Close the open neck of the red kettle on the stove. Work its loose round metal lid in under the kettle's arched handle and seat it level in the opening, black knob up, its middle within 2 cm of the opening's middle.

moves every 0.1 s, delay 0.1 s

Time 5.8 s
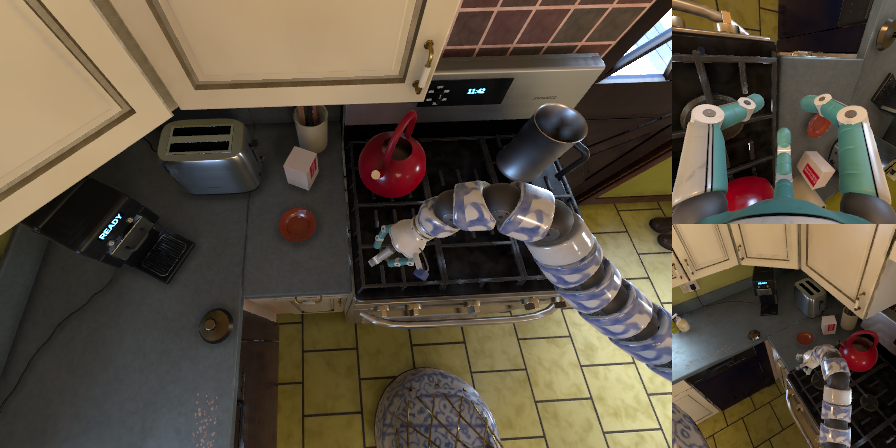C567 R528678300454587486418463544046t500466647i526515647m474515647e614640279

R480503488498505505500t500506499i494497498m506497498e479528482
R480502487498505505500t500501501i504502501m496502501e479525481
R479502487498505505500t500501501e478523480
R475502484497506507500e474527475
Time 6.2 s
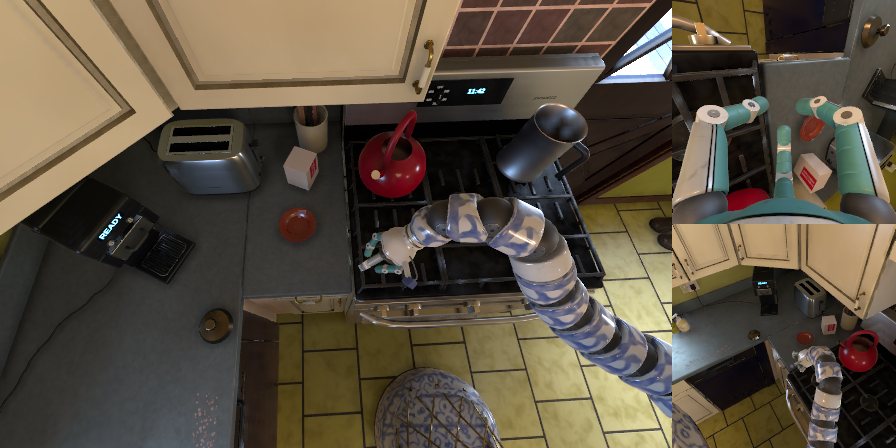C567 R522678297448584487422460549036t500471646i521512646m479512646e608647274

R470502481497508508500e469528468
R467503479496509509500e468530463
R462504476496510510500e466530457
R456505473496512512500e464530450
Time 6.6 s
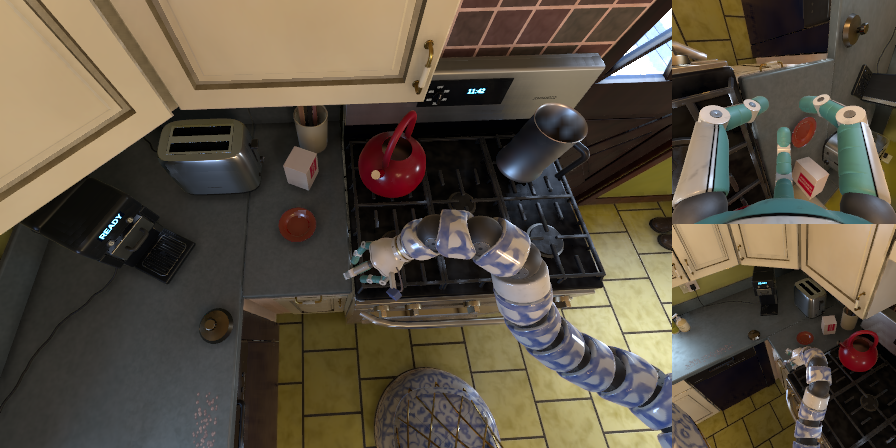C567 R511679290438578488432455558041t500471647i525514647m475514647e596659261

R451505470496514513500e462530443
R448505467496515514500e463529438
R446505466496516514500e464528437
R446505466496516515500e468528437
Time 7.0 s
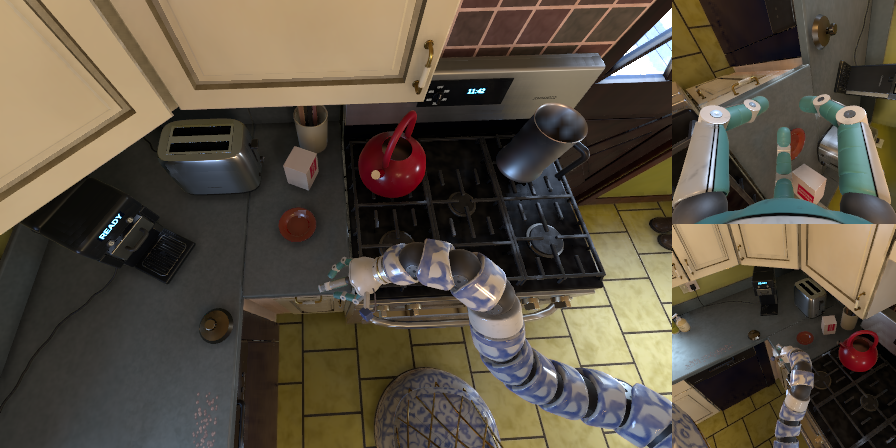C567 R496681282427568494447450569041t500471647i525514647m475514647e586667246

R446504466496516515500e471527439
R447505466497516515500
R447505466497517515500
R447504467497517515500
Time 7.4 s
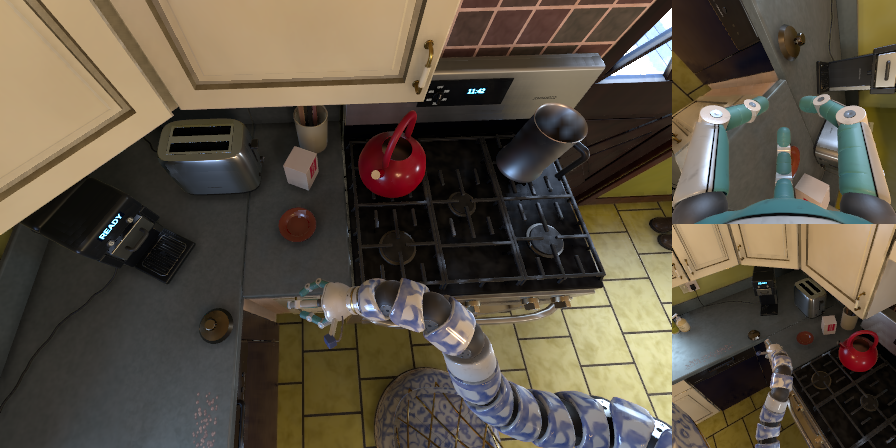C567 R477682271417555505470447579041t500471647i525514647m475514647e576676226

R447503466497517515500
R448504466498517514500
R448505468498517514500
R448508470499517514500
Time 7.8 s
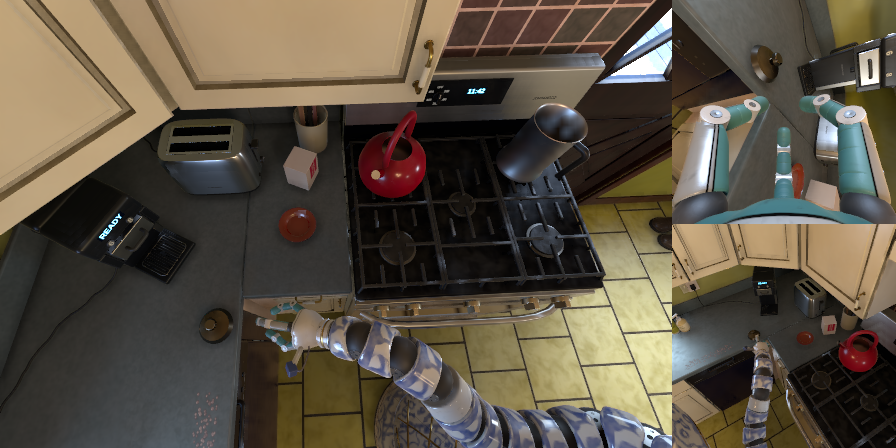C567 R456684260411540523498448585041t500471647i525514647m475514647e567684207

R448514475499515513500
R450521483499512511500
R455527493500508508500
R462530501500505505500
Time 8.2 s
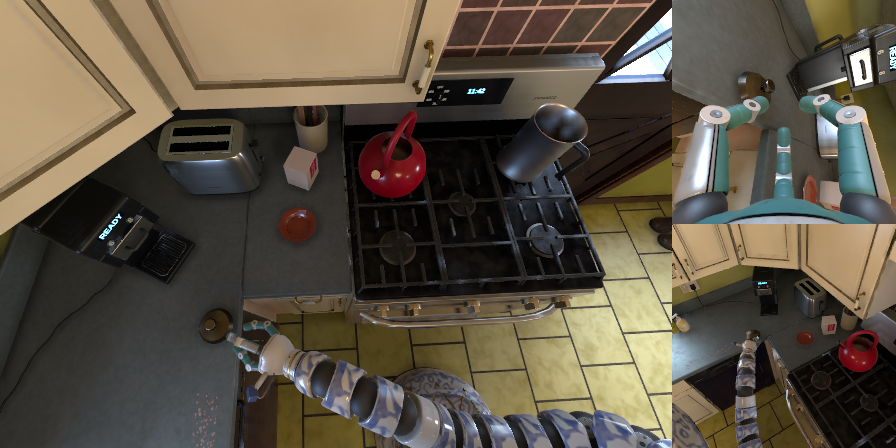C567 R438690252412529537519451585041t500471647i525514647m475514647e558692203

R472526506
R482518507500501502500
R491513505
R496507503
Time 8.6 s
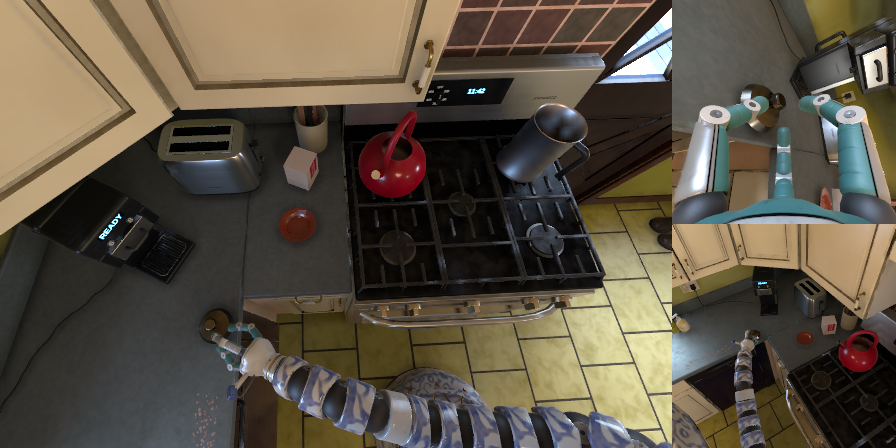C567 R429698254412526540524451584041t500471647i525514647m475514647e553695208

hold
hold
hold
hold
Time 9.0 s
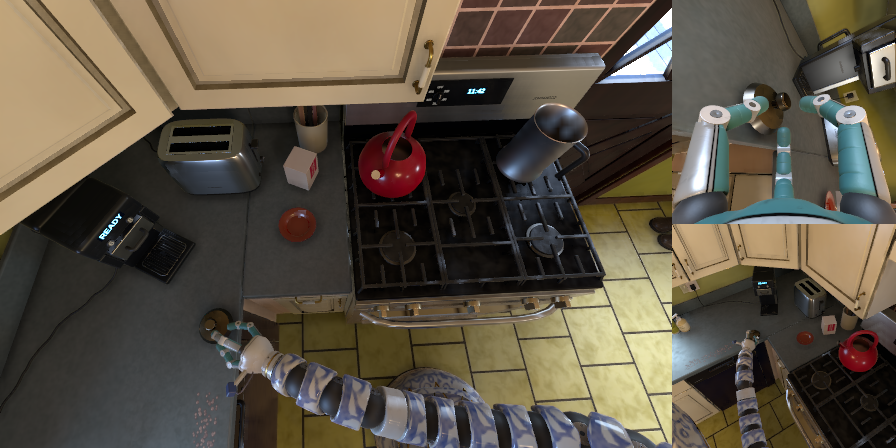C567 R428700255412526540524451584041t500471647i525514647m475514647e553695208

R500498499
R498499501
R494501504
R488503509
R483506513
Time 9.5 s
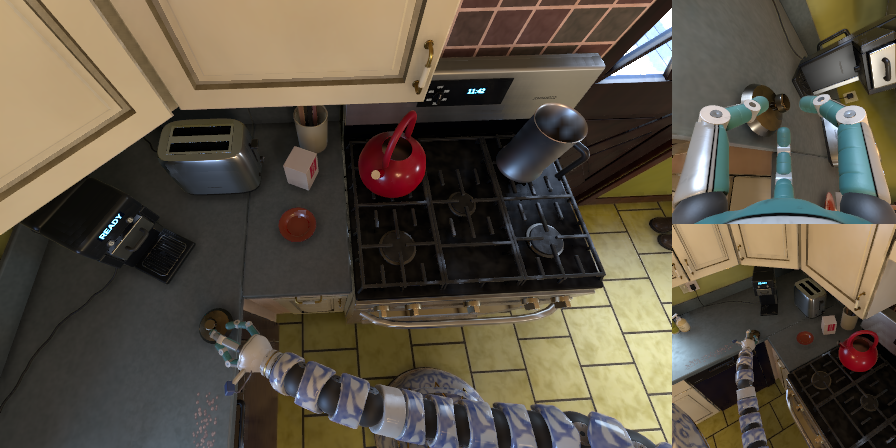C567 R426700255412526540524451584041t500471647i525514647m475514647e552694209

R481509514
R481509511
R484504508
R488506506
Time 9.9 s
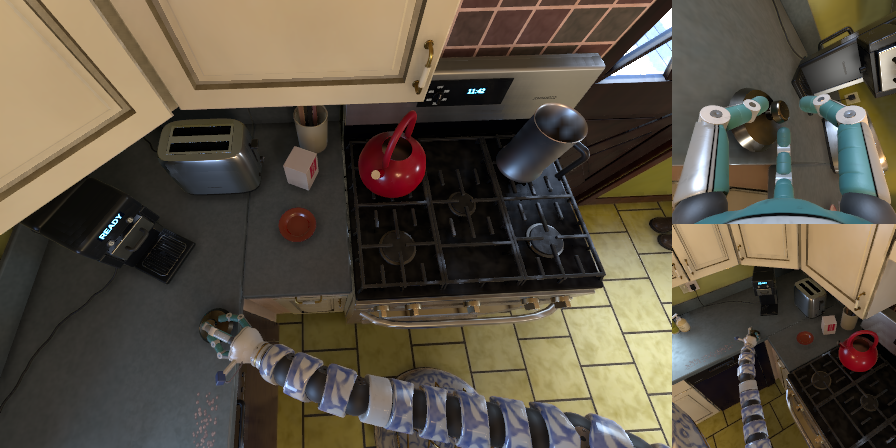C567 R420702260412526540524451584041t500471647i525514647m475514647e547690215

R492503505t500505499i496498500m504498500
R496503501
R499502500t500502500i499500500m501500500
Rt500504499i496498498m504498498
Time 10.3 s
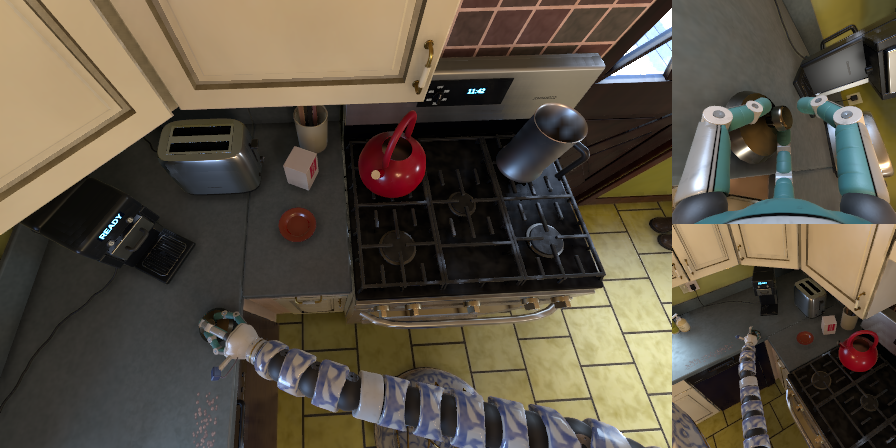C567 R417704262412526540524451584035t500475646i522513647m478513647e543687217

Rt500507497i492495496m508494496
Rt500508497i490494496m510493496
hold
Rt500507497m509493496
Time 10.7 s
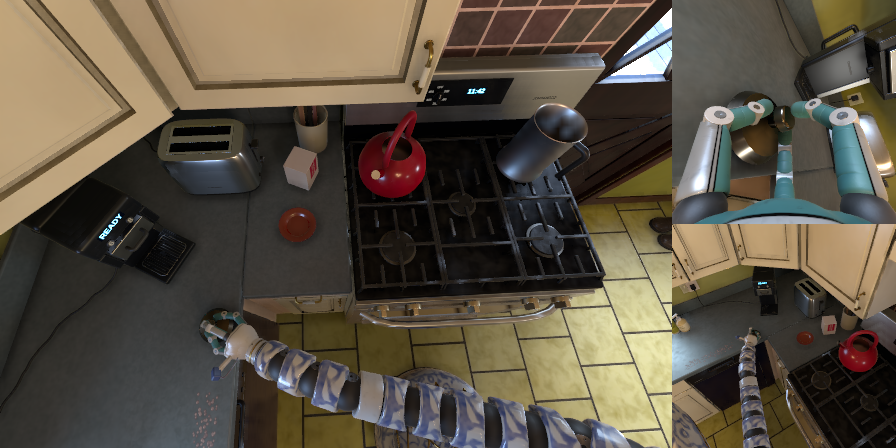C567 R417705262412526540524451584026t500477646i514508643m480513646e543687217

R501497499t500508497m509492496
R501495499
R501492499i498499499
R501488499
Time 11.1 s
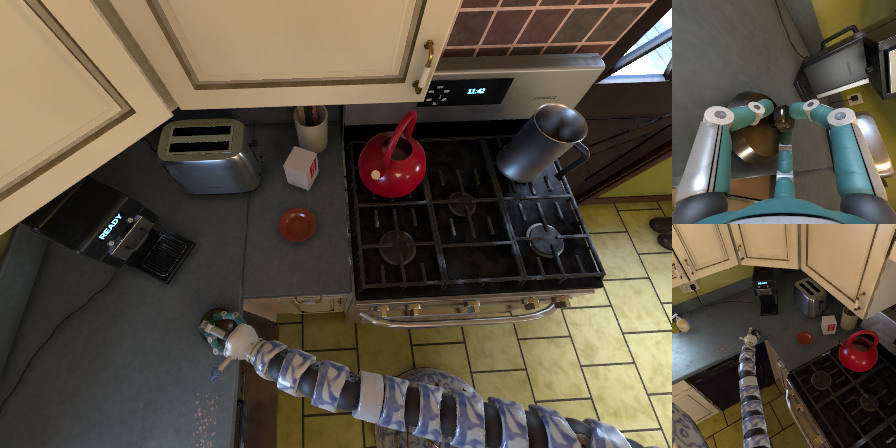C567 R417704262412526540524451584025t500478646i514508643m481514646e543687217

R501485499
R501482499t500507498i497499499m508491496
R502482500
R501483500
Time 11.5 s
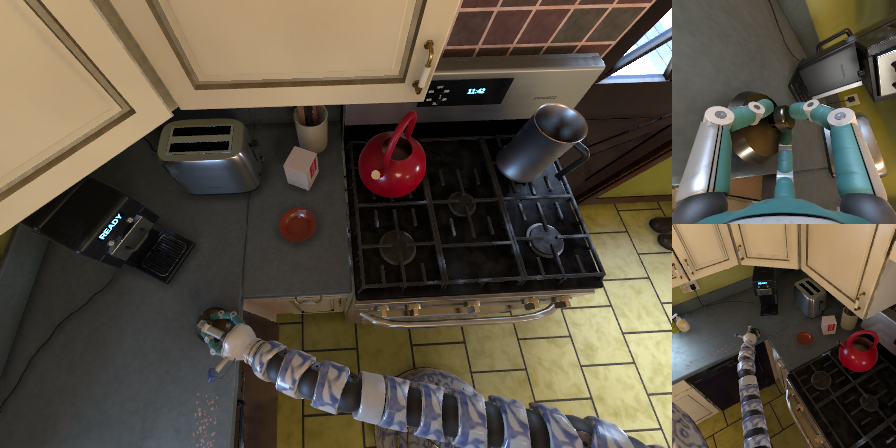C567 R417699262412526540524451584025t500477646i513508643m480513646e543685217

R501486499
R501490499
hold
Rm507490496
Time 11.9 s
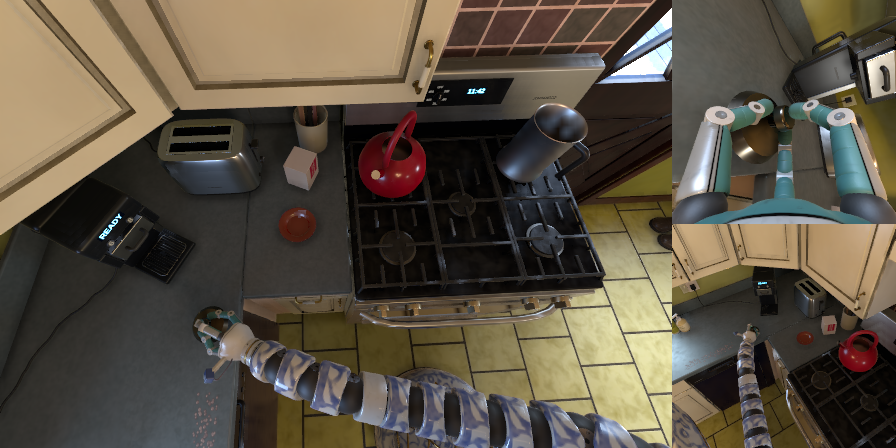C567 R417695262412526540524451584025t500477646i513508643m480513646e543682217

hold
hold
hold
R501498499
R502497498
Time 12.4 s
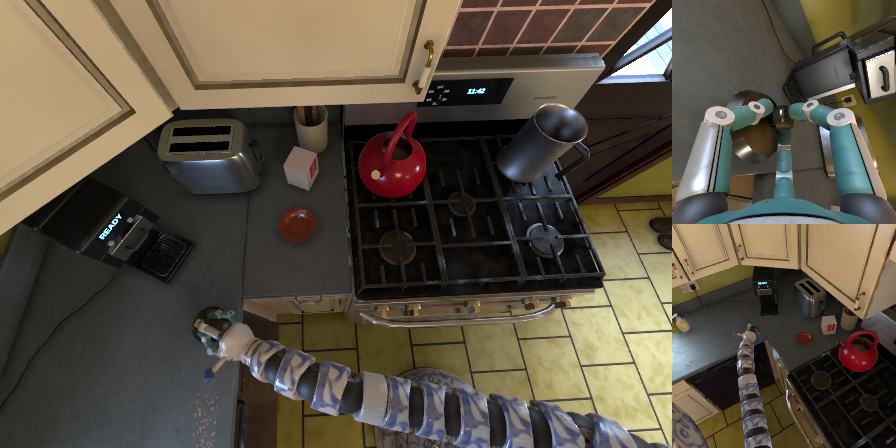C567 R417695262412526540524451584025t500477646i513507643m480512646e543682218

hold
hold
hold
R507495503
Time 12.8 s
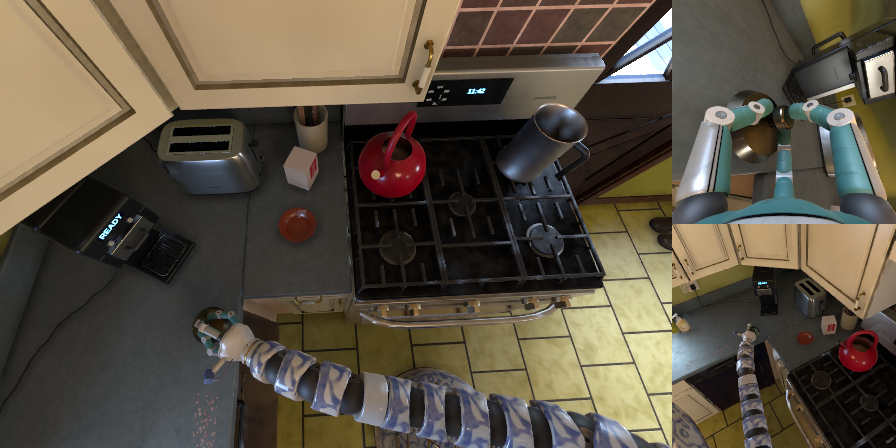C567 R417694262412526540524451584025t500477646i513507643m480512646e543682217

R514491507500501500500
R524485514
R532479518
R542473526500501500500
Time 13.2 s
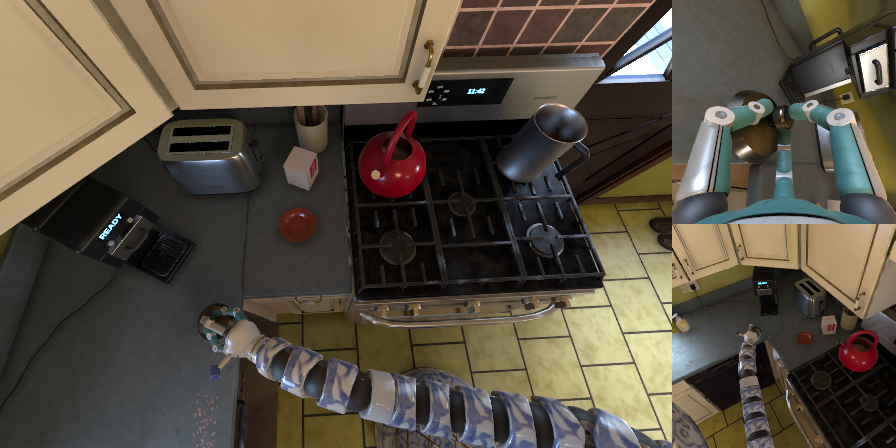C567 R424690266412526541525452584025t500477646i513507643m479512646e549684219

R549470530500502500500
R552466532
R553466532500502500500
R553466533500502500500
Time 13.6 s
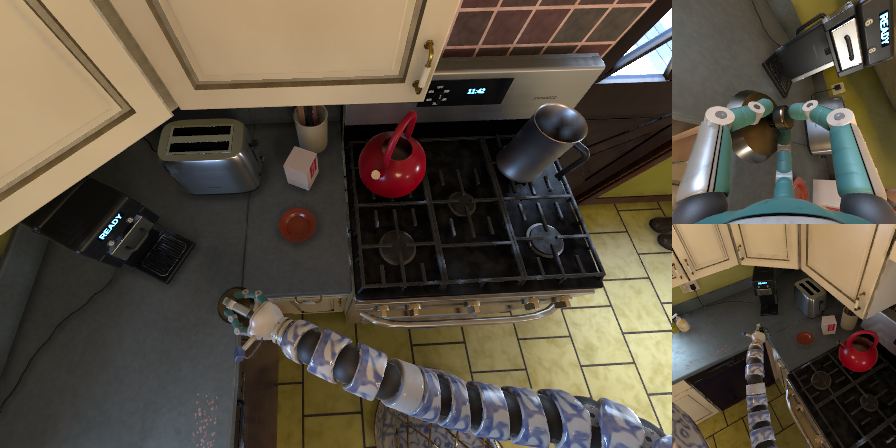C567 R441680276413526542526452584025t500477646i513507643m479512646e559684221

R553468532500502500500
R554468533500502500500
R554472533500502500500t500509496i499499499
R553474533
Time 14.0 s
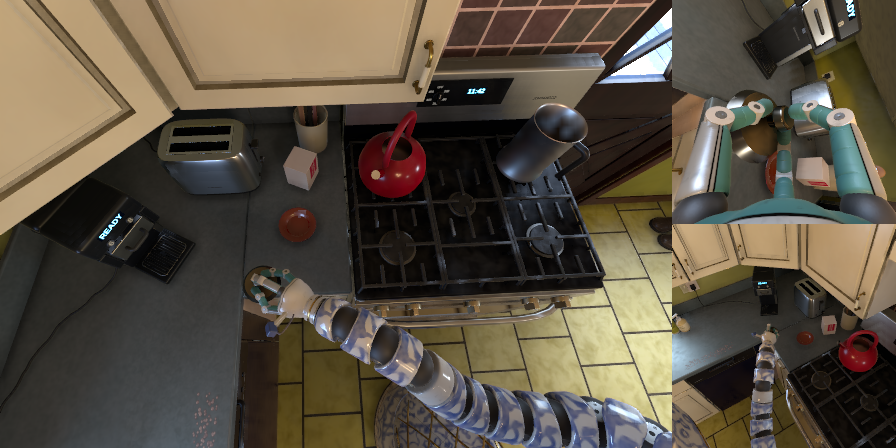C567 R457671286414527544528452583025t500477646i513507643m479512646e566682222

R551477531500502499500
R550482531500503499500t500508497e511499505
R551482531e508504511
R552484531
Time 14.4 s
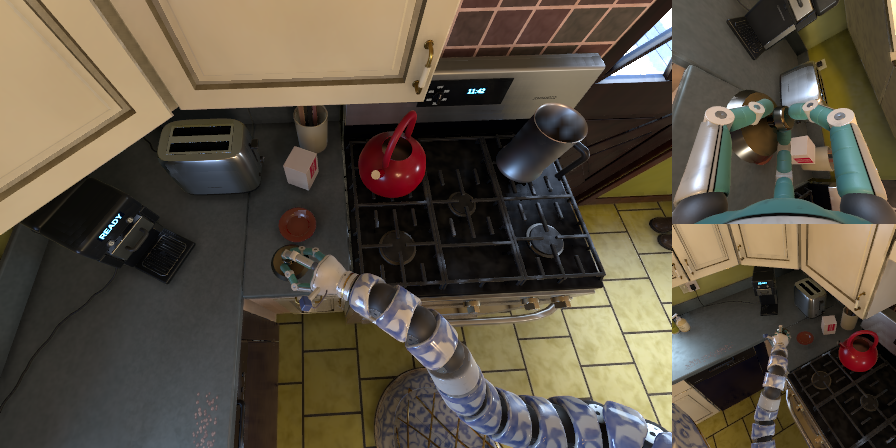C567 R475664298415527546529452583025t500477646i513507643m479512646e572680223

R555484533501502499500
R557486533501503500500
R558489534
R558491535500503499500
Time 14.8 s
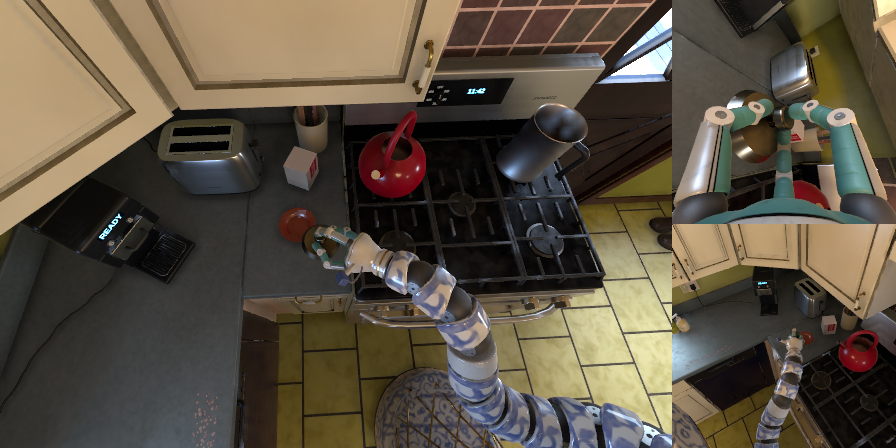C567 R494659310416527548531452582025t500477646i513507643m479512646e577681229

R558493536
R558493536500502499500
R559493536500502500500
R559493536500502500500
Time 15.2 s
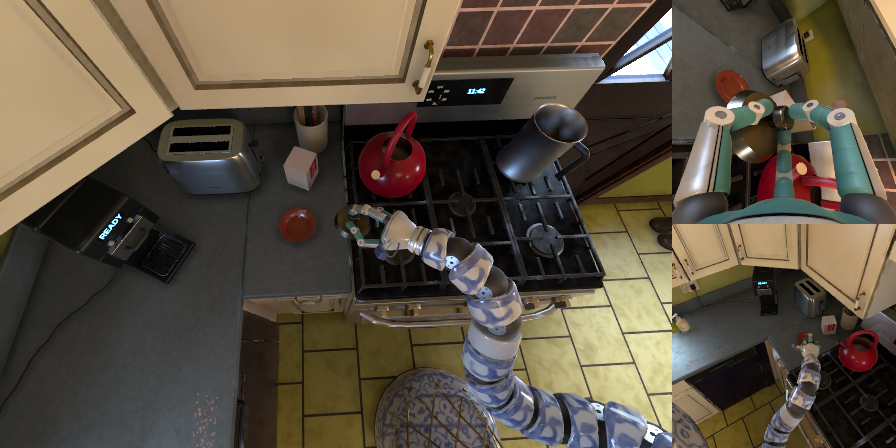C567 R518656324418527550533452581025t500477646i513507643m479512646e587681240

R558494535500502499500
R558493536500502499500i500499500
R558492536500503499500
R557494537
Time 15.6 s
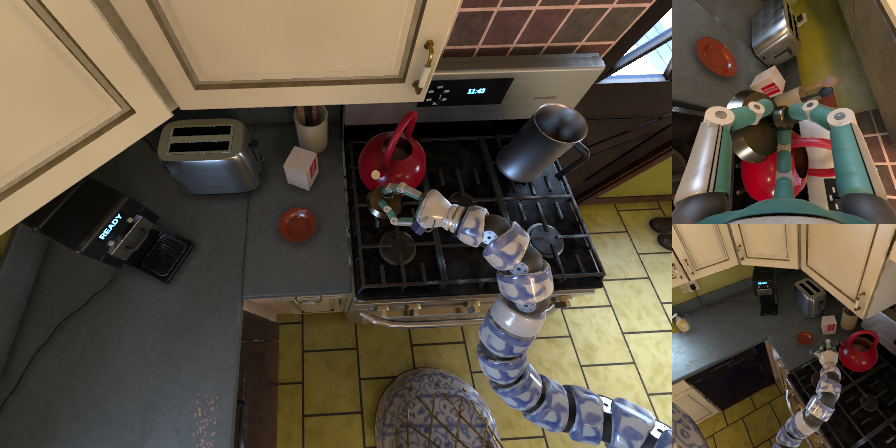C567 R535655335419528552535451580025t500477646i513507643m479512646e596680249

R555495538500503500500
R552497540500503500500
R548499541500503500500
R542502540500503500500
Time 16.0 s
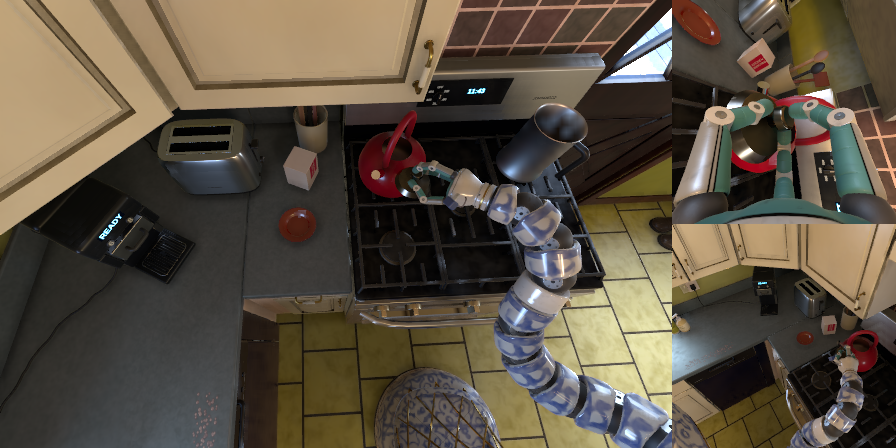C567 R554654349421528555537451579025t500477646i513507643m479512646e609679261

R536504537
R528503530500502500500
R520502522
R510502513500501499500
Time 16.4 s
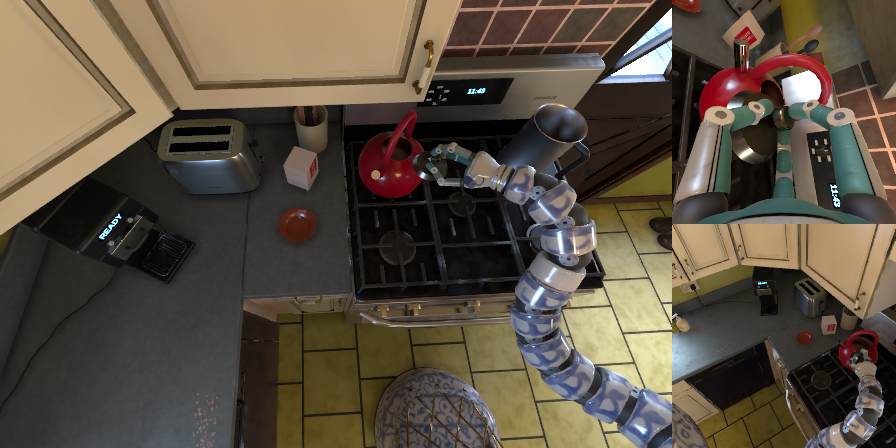C567 R567655362423528557539452578025t500477646i513507643m479512646e622679272

R504501506
hold
hold
hold
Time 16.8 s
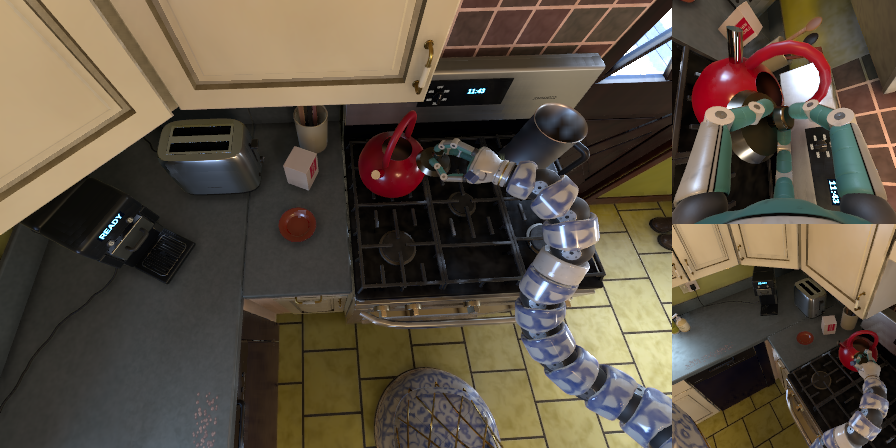C567 R569656365423529557540451578025t500477646i513507643m479512646e626679275

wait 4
R498499499
hold
R498499499
hold
hold
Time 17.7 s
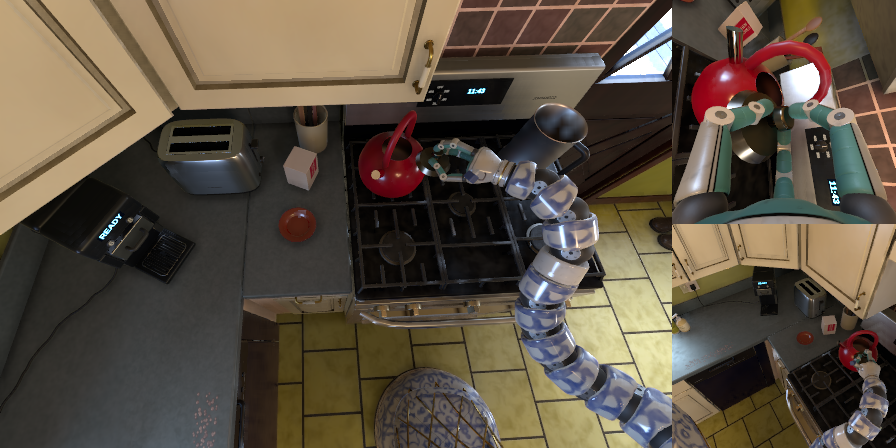C567 R568656365423529557540451578025t500477646i513507643m479512646e625679275

R495501502
R491502506501500501500
R486504511
R481505516
R474507519500499500500
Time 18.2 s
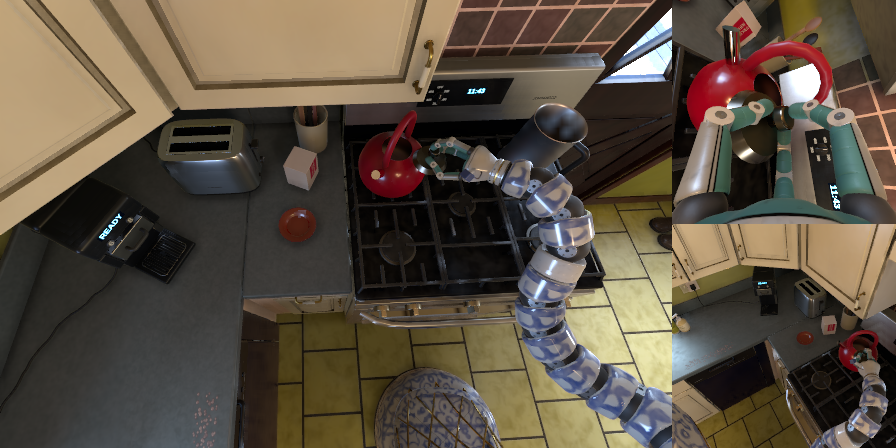C567 R565656368423528557540451577025t500477646i513507643m479512646e626679277

R471507523501499500500
R469506523
R469503522501499501500
R472503518
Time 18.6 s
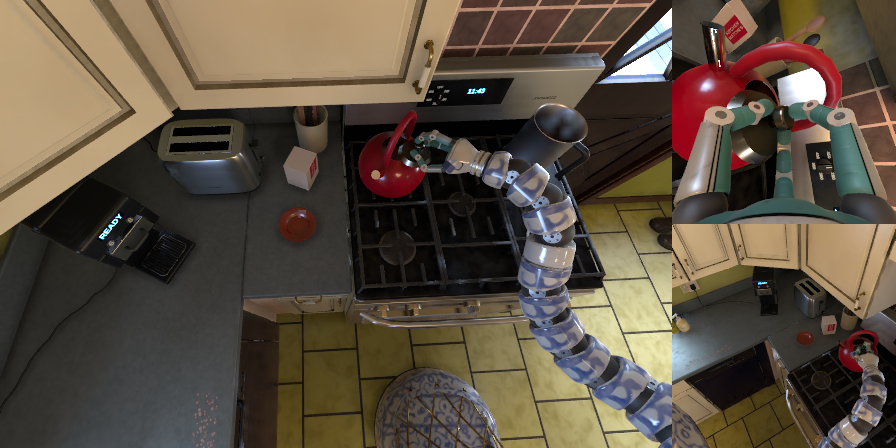C567 R557659375423528557539451578025t500477646i513507643m479512646e628677282

R476500515
R483499511
R487500506
R493501503
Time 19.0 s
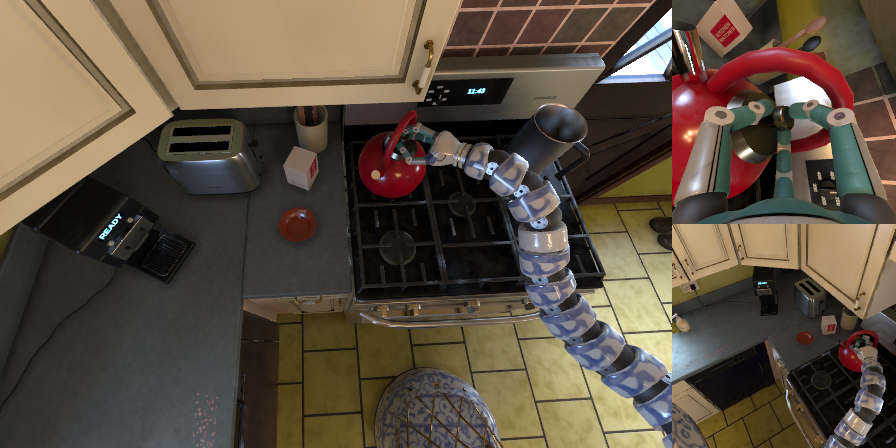C567 R548660381422527556539451578025t500477646i513507643m479512646e629672289

R496504500
R498507499
R499508499
R499508499
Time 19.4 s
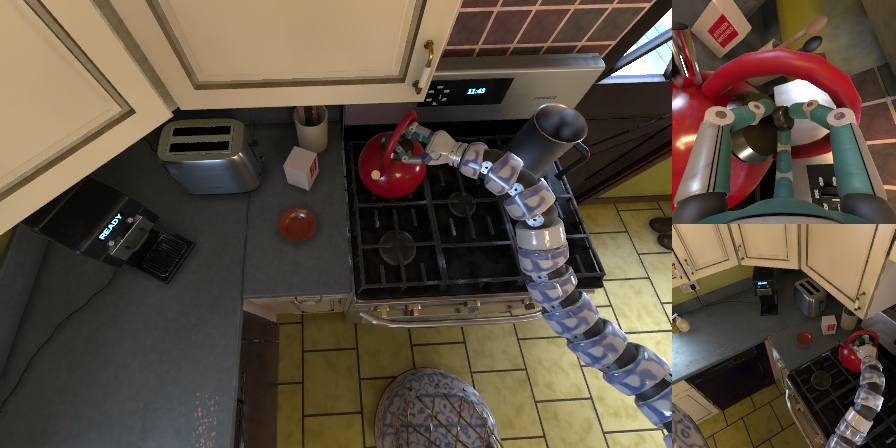C567 R547662382422527556539451578025t500477646i513507643m479512646e629673289

R499506499
hold
hold
Rt499506498m506493497
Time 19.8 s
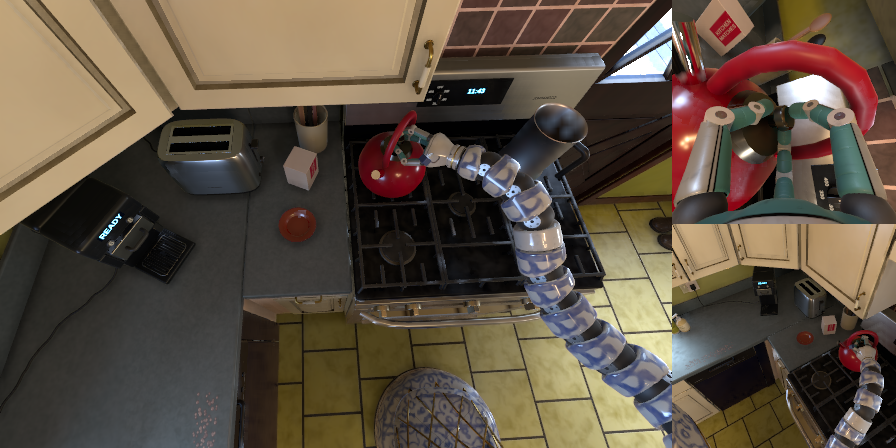C567 R546664382422527556539451578025t500477646i514507643m480513646e629674289

Rt500502499i499500500m502497499
Rt500499500i501500500m499500500
Rt500497500i503501500m497501500
Rt500497500i503501500
hold
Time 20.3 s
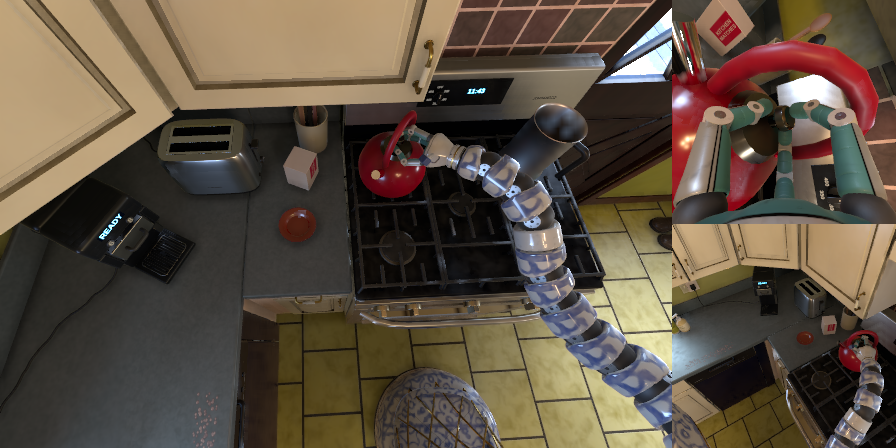C567 R546664382422527556539451578029t500475646i515508643m478514646e629674289

Ri503502500
R499497499t500499500i503502501
R500495498i505503502
R504494495t500499500i505503502m499500500
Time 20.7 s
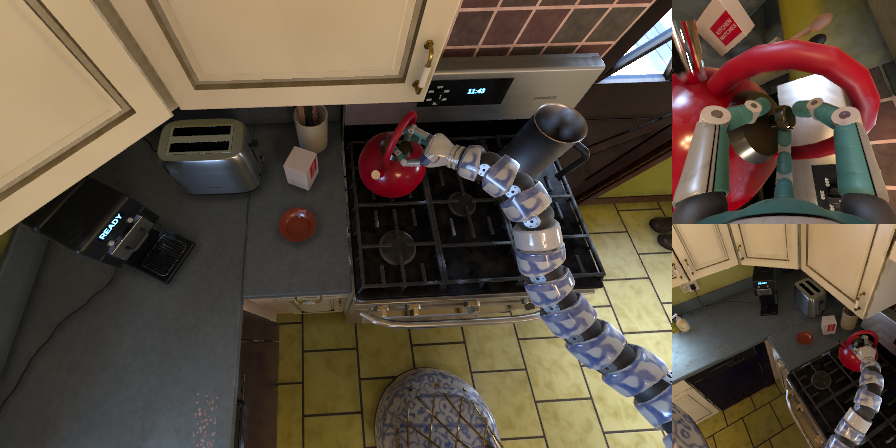C567 R546664382422527556539451578033t500474646i518510643m477514646e629674289

R510493491i504503502
R518492486i503502502
R525489481
R531488475
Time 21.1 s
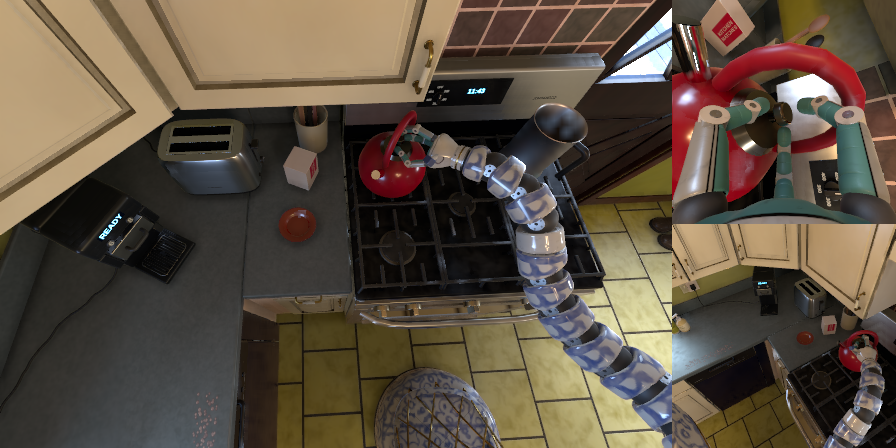C567 R551661379422527556539451578038t500473646i523513646m476514646e628676285

R535486473t500494500i505503500m495502500
R534487474
R530490477
R522492484
